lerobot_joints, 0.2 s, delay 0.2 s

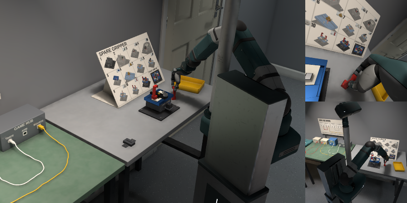R joints -82 52 85 6 11, 136 673 71, -11 3 -99, 29 96 0, 10, tips 15 29 124, 15 64 126, 6 45 63. Torso joints 697. Base. Camera -1063 -760 1017, 52 70 -49, 82 -57 6
{"j1.pos": -81.7, "j2.pos": 52.0, "j3.pos": 84.9, "j4.pos": 5.6, "j5.pos": 10.5, "grip.pos": 11, "thumb_x.pos": 15.3, "thumb_y.pos": 29.1, "thumb_z.pos": 124.3, "index_x.pos": 15.0, "index_y.pos": 64.2, "index_z.pos": 125.6, "middle_x.pos": 6.3, "middle_y.pos": 44.8, "middle_z.pos": 63.4, "t1.pos": 697.0, "forward.pos": 0.0, "left.pos": 0.0, "turn_left.pos": 0.0}

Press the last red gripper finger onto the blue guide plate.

{"j1.pos": -82.7, "j2.pos": 52.4, "j3.pos": 83.7, "j4.pos": 6.5, "j5.pos": -6.9, "grip.pos": 0, "thumb_x.pos": 16.3, "thumb_y.pos": 38.0, "thumb_z.pos": 122.5, "index_x.pos": 16.3, "index_y.pos": 56.3, "index_z.pos": 123.6, "middle_x.pos": 6.3, "middle_y.pos": 44.9, "middle_z.pos": 63.4, "t1.pos": 696.8, "forward.pos": 0.0, "left.pos": 0.0, "turn_left.pos": 0.0}
